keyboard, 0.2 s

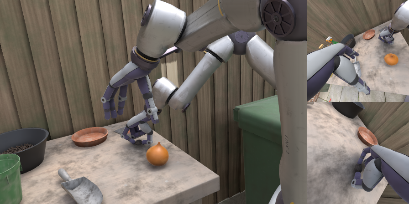R -95 451 924, 1 100 -2, -90 1 44, 6, tips 18 30 113, 25 72 113, 6 32 79, -11 28 70. L -68 223 636, 0 100 0, 81 0 -59, 106, tips 17 12 136, 28 -115 137, 5 -116 138, -18 -116 134. Camera 448, -3 29 96, 100 9 0

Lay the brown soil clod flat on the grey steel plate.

R> a8 r5 w24 e1 x6
